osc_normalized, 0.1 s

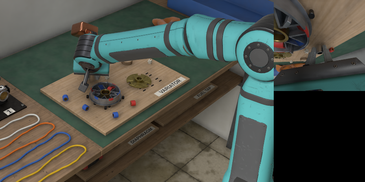R 691 -89 33, 39 -47 -79, 77 64 0, 23. Camera -175 846 893, 48 -66 -58, -78 -63 7

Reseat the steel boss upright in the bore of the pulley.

[0.000, 0.000, 0.000, 0.000, 0.000, 0.000, 0.31]
